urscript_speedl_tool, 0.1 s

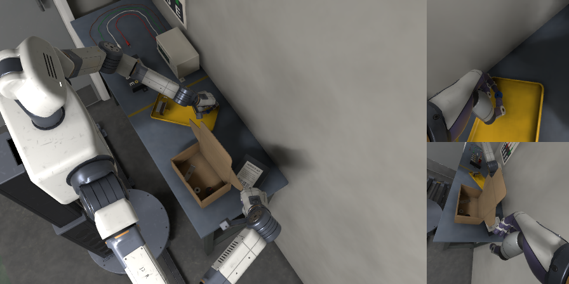R 124 1156 314, 0 100 0, -9 0 100, 24, tips 15 27 124, 21 66 125, 5 66 125, -12 67 122, -27 69 109. L -5 1426 830, 0 100 0, -87 0 -50, 6, tips 18 -32 106, 18 -62 108, 6 -44 65, -10 -41 58, -22 -40 53. Base. Camera 2230, 1 90 43, 100 -2 0

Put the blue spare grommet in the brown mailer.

speedl(in_tool([0.000, 0.000, 0.000, 0.00, 0.00, 0.00]), a=5) # right
rq_move(191) # right
set_thumb([0.000, 0.000, 0.000]) # right
set_index([0.000, 0.000, 0.000]) # right
set_middle([0.000, 0.000, 0.000]) # right
set_ring([0.000, 0.000, 0.000]) # right
set_little([0.000, 0.000, 0.000]) # right
speedl(in_tool([0.006, 0.018, -0.104, 0.00, 0.00, 0.00]), a=5) # left
rq_move(255) # left
set_thumb([0.000, 0.000, 0.000]) # left
set_index([0.000, 0.000, 0.000]) # left
set_middle([0.000, -0.010, -0.015]) # left
set_ring([0.000, 0.000, 0.000]) # left
set_little([0.000, 0.000, 0.000]) # left
set_base([0.000, 0.000, 0.00])
